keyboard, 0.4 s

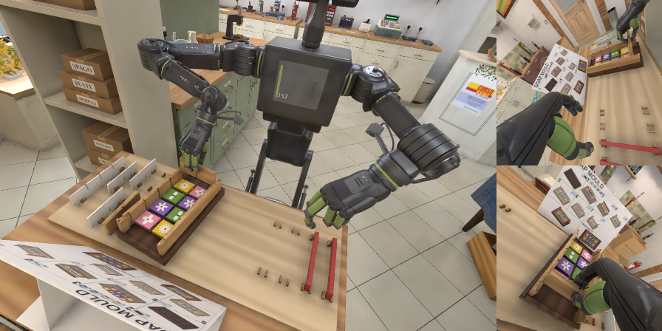R -114 516 594, -3 100 2, -45 0 -89, 8, tips 15 36 124, 23 58 125, 6 58 125, -10 42 56, -22 42 51. L 212 396 319, 0 100 0, 99 0 17, 60, tips 15 -9 125, 24 -84 125, 6 -84 126, -10 -40 66, -21 -39 59. Base. Camera 647, 6 64 77, 99 -10 0

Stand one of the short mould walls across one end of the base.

R> f5 x8 middle 0 1 0
